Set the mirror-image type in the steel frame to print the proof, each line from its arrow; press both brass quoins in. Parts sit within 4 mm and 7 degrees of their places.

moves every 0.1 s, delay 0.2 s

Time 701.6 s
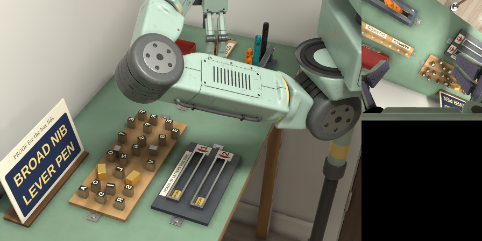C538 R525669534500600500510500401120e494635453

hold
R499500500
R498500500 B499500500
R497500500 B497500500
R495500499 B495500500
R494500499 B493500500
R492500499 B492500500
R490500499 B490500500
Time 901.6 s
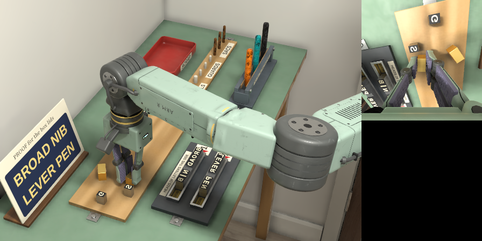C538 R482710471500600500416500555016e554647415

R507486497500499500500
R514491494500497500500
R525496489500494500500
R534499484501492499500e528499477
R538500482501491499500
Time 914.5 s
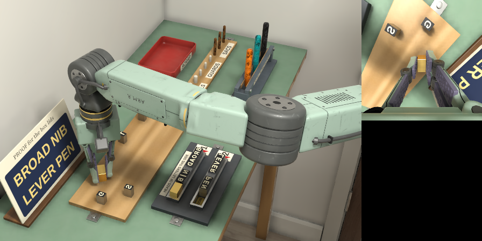C538 R467712474499600500402499478017e544645427

hold
hold
R500499500
R500492500
R500485500
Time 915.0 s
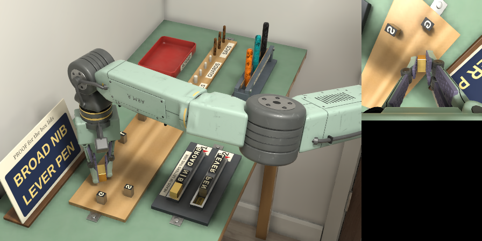C538 R467712474499600500402499478016e544645427

R500482500
R502483500
R508487497500503500500
R518491493500506500500
R532496487500511500500
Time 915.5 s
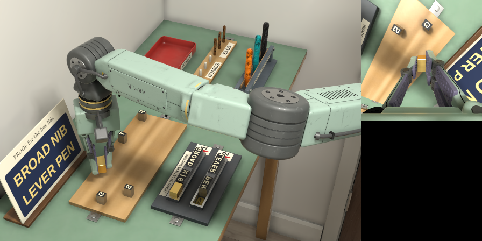C538 R467705474499600500402499478016e544642427

R544498483500515499500
R550500481500518499500
R551500481500518499500
R552501480500518499500e540501468
R552500480500518499500
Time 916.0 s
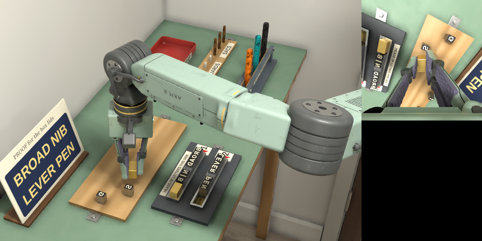C538 R489703466498600499400498505016e562638411

R551500481500518499500
R550501481500518499500
R539503485500514498500
R526506490500510498500
R513511496
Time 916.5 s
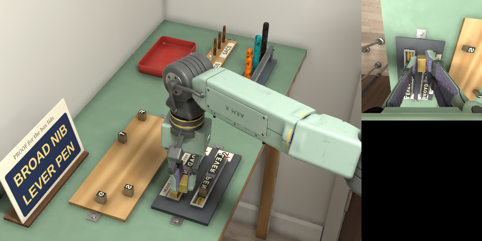C538 R512703457498600499405498532016e580638400

R506514500
R501510501
R500504501
hold
hold
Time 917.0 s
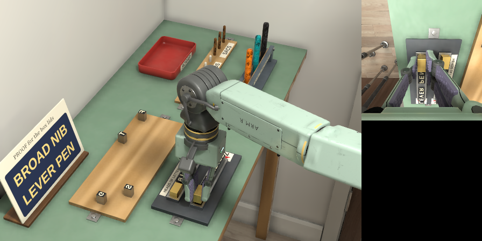C538 R517708456500600499408500538016e585641397

R500501501
R501502501
R501504501
R500505501
R500505501
R500504500
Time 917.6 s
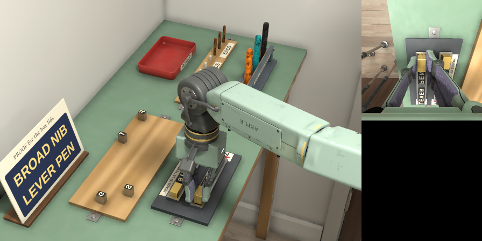C538 R517709456500600499407500538016e585641396

hold
R500501500
R500500501501501500500
hold
hold
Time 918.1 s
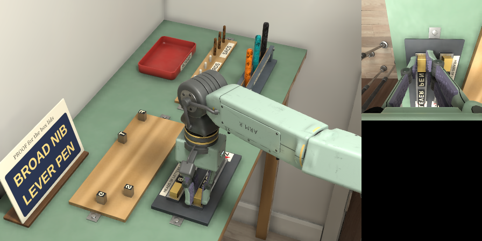C538 R517711456499600499407500538016e585642396

hold
R500502500
R500504500
R500506501
R500509501
R500512501
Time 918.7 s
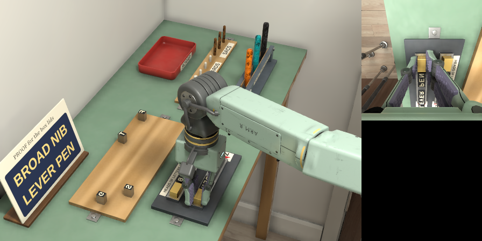C538 R517711456499600500408499539016e585642396

R500515500
R500516500
R500516501
R501516501
hold
hold
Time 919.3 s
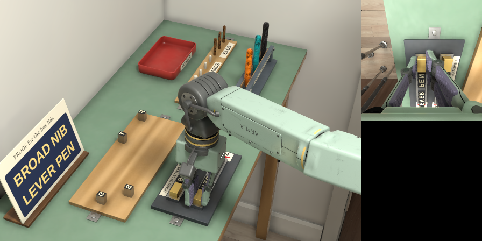C538 R517712456499600500408499539016e585643396

R500510501
R500504501
R501501501
R501499501
Re499503499
hold
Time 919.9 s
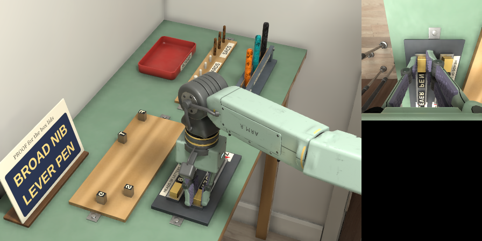C538 R517712456499600500408499539016e585642396

hold
hold
R500499500500500500500
hold
hold
hold
R500500500
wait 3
R500500500500500500510
R500500500500500500506
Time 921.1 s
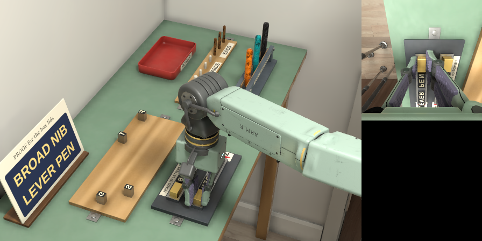C538 R517712456499600500408499539016e585643396

hold
hold
hold
R500496500
R501489501500500499540
R501484504500500499540
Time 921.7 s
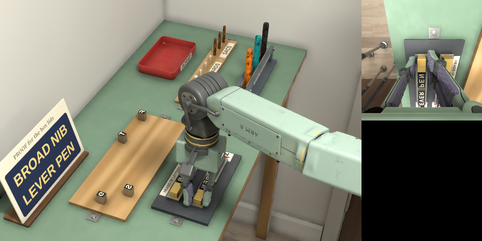C538 R517712456499600500408499539022e585643396

R501483509500500500540
R500478517500500500540
R501470525500500500540
R501463531500500500540e483484513
R502461533500500500539e478496512
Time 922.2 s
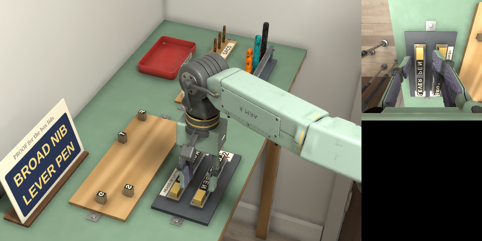C538 R518700463499600500408499538051e582637399

R501468527e480498511
R501477520e486496509
R501487511
hold
hold
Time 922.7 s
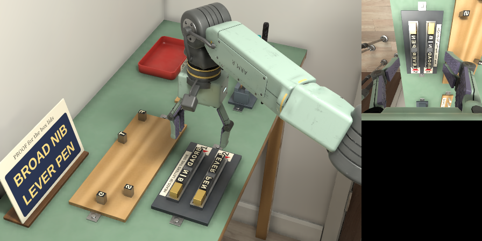C538 R518686475499600499408499539090e575634404

hold
hold
hold
hold
hold
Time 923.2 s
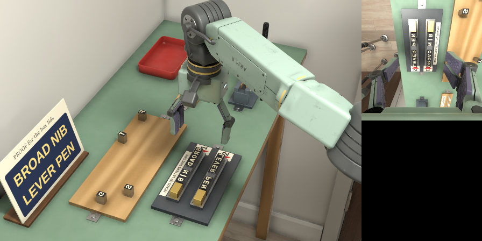C538 R518686475499600500408499539090e574633404

hold
hold
hold
hold
hold
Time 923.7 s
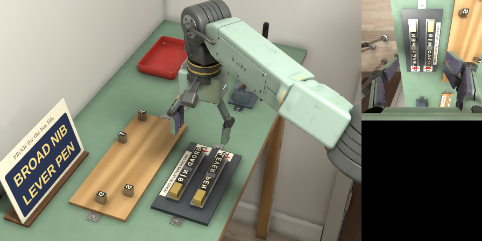C538 R518686475499600500408499538090e574633404

done
